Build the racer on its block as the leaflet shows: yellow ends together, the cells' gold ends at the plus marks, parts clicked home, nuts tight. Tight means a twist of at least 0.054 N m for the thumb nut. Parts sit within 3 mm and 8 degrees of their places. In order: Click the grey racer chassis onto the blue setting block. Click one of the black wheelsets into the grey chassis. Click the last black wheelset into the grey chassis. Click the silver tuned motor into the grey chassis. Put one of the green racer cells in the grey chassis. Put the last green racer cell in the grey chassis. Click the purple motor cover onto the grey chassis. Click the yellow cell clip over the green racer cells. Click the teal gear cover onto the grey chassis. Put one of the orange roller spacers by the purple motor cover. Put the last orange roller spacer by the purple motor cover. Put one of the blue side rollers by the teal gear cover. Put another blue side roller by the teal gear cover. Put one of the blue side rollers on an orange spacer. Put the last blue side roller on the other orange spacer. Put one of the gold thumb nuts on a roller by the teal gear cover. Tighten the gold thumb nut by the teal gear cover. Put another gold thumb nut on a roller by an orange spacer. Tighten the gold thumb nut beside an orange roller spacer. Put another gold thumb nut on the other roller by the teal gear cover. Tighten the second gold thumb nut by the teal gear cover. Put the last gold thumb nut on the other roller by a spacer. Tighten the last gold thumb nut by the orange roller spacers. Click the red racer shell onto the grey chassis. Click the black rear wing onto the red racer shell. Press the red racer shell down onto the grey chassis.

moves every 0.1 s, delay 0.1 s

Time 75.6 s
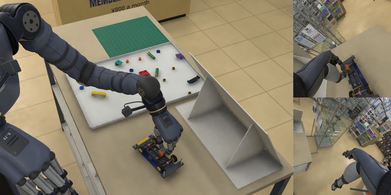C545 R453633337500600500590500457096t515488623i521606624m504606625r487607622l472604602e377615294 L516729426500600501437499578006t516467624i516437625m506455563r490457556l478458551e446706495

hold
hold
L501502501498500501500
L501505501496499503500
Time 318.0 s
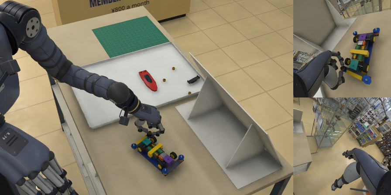C545 R453633337500600500590500457096t515488623i521606624m504606625r487607622l472604602e377615294 L503742454500600500400500497005t515467606i521439607m507455570r490459562l479460556e420711506

Lt504497499i497504499
Lt501492498i500509498
Lt501489496i502512496
Lt499491497
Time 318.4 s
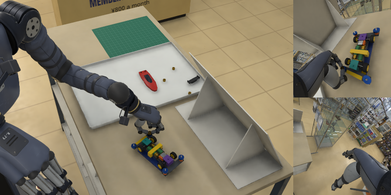C545 R453633337500600500590500457096t515488623i521606624m504606625r487607622l472604602e377615294 L504742454500600500400500497002t518465606i518442607m507455570r490459562l479460556e420711506

Lt499491496
Li502510495
Lt499490496
hold
Lt498489495i502510495
hold
Lt499488495i502511495
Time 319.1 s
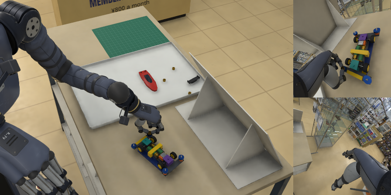C545 R453633337500600500590500457096t515488623i521606624m504606625r487607622l472604602e377615294 L504742454500600500400500496000t515464607i520443608m507455570r490459562l479460556e420711506

hold
Lt495499499i504502499
Lt494501500i505499499
Lt495502500
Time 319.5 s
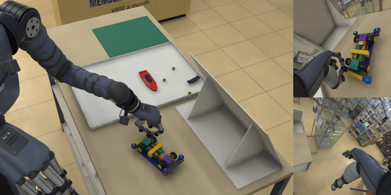C545 R453633337500600500590500457096t515488623i521606624m504606625r487607622l472604602e377615294 L504742454500600500400500496000t510463606i526444608m507455570r490459562l479460556e420711506

Lt500503500i500497500
L500499500t505503500i495496500
Lt509503500i491496500
Lt509502500i492497500
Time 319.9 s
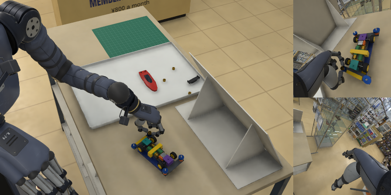C545 R453633337500600500590500457096t515488623i521606624m504606625r487607622l472604602e377615294 L504742454500600500400500497004t513467606i523439608m507455570r490459562l479460556e420711506

Lt506499499i496501499
Lt503495498i500507498
Lt501490496i501512496
Lt499490496i502511496
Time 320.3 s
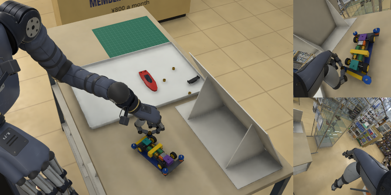C545 R453633337500600500590500457096t515488623i521606624m504606625r487607622l472604602e377615294 L504742454500600500400500497002t518466605i519442607m507455570r490459562l479460556e420711506

hold
Lt499490496
Lt499490496
Lt498490496i500510495
Lt498489495
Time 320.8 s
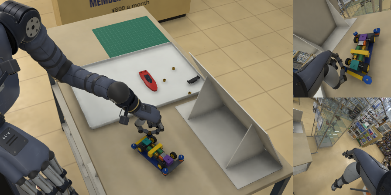C545 R453633337500600500591500457096t515488623i521606624m504606625r487607622l472604602e377615294 L504742454500600500400500497001t516465607i520443608m507455570r490459562l479460556e420711506

Li501511495
Lt499488495
Lt499488495
Lt495498499i502502499
Lt494500499i503500499
